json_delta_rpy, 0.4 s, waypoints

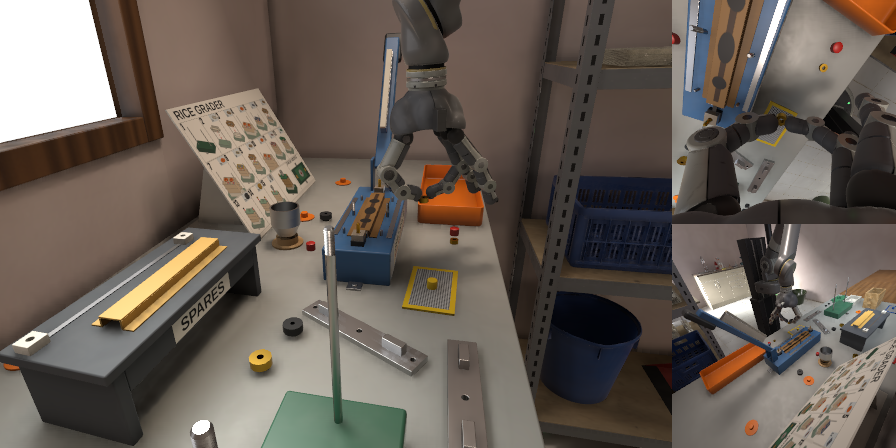R 410 -270 122, -4 -1 -100, -97 -25 4, 7, tips 0 -19 158, 30 100 174, 0 11 160, -30 100 173. Base. Camera 482 397 356, 11 -91 -39, -99 -11 -4

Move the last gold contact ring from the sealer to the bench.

{"arm": {"position": {"x": -47.5, "y": -24.4, "z": -31.9}, "rotation": {"roll": -0.6, "pitch": 2.0, "yaw": 4.8}, "grip": 0.00, "thumb": {"thumb_x": 0.0, "thumb_y": 3.4, "thumb_z": -1.6}, "index": {"index_x": 0.0, "index_y": -0.2, "index_z": 0.1}, "middle": {"middle_x": 0.0, "middle_y": -4.6, "middle_z": -2.3}, "ring": {"ring_x": 0.0, "ring_y": 0.1, "ring_z": -0.1}}, "base": {"forward": 0.2, "left": 0.0, "turn_left": 0.0}}
